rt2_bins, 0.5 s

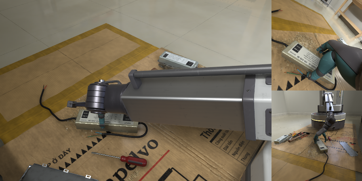R 757 143 63, 5 3 -100, 63 -78 1, 85, tips 15 -2 122, 21 97 121, 4 98 123, -13 98 120, -28 97 101. Camera 325 434 655, 51 -53 -68, -72 -69 0

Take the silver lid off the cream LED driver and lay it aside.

0 115 99 193 127 129 154 22 128 128 128 128 128 128 128 128 128 128 128 128 128 128 128
